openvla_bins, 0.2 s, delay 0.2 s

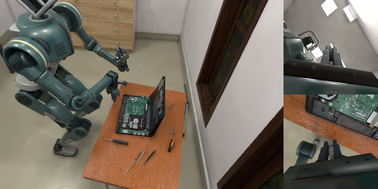R -198 31 1376, -6 70 71, 47 65 -60, 14. L -145 -293 1271, -1 -42 -91, 72 -64 28, 9. Base. Camera 1069, 5 -70 -71

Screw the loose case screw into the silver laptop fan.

128 128 128 128 128 128 33 128 128 128 128 128 128 1 128 127 128
